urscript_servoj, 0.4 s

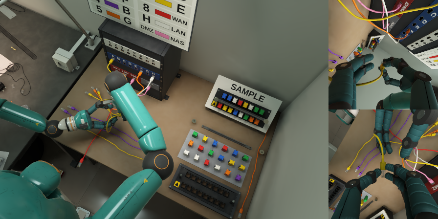R joints 85 35 -60 81 81 -99 15, 510 -67 175, 0 0 -100, 69 72 -1, 7, tips 0 -13 145, 12 12 146, -12 11 147. L joints 56 47 -82 110 -58 -38 -30, 495 -15 148, 71 -70 -1, 38 38 85, 42, tips 0 30 145, 12 -29 147, -12 -29 147. Torso joints 481. Base. Camera 162 -394 1171, 40 17 -90, 46 -89 3
servoj([1.4786, 0.6028, -1.0403, 1.4117, 1.4053, -1.7204, 0.2637]) # right
rq_move(241) # right
set_thumb([0.000, -0.013, 0.145]) # right
set_index([0.012, 0.012, 0.146]) # right
set_middle([-0.012, 0.011, 0.147]) # right
servoj([0.9845, 0.8268, -1.4253, 1.9188, -1.0090, -0.6707, -0.5152]) # left
rq_move(170) # left
set_thumb([0.000, 0.030, 0.145]) # left
set_index([0.012, -0.029, 0.147]) # left
set_middle([-0.012, -0.029, 0.147]) # left
set_torso([0.481])
set_base([0.000, 0.000, 0.0000])

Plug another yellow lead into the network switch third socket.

servoj([1.4784, 0.6041, -1.0395, 1.4138, 1.4061, -1.7209, 0.2649]) # right
rq_move(255) # right
set_thumb([0.000, -0.002, 0.141]) # right
set_index([0.012, 0.005, 0.144]) # right
set_middle([-0.012, 0.003, 0.143]) # right
servoj([1.0115, 0.8313, -1.4350, 1.9388, -0.9891, -0.6475, -0.5394]) # left
rq_move(188) # left
set_thumb([0.000, 0.025, 0.145]) # left
set_index([0.012, -0.024, 0.147]) # left
set_middle([-0.012, -0.024, 0.147]) # left
set_base([0.000, 0.000, 0.0001])
